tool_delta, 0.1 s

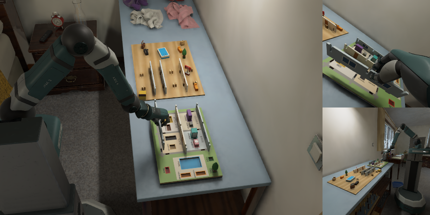R -2 1062 917, 2 98 18, 99 -4 13, 1, tips 15 39 124, 24 55 126, 6 55 125. Base. Camera 1214, 0 72 69, 100 0 0

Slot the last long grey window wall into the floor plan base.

R504500502500501500500t502520492i498490496m499491495 B500500500
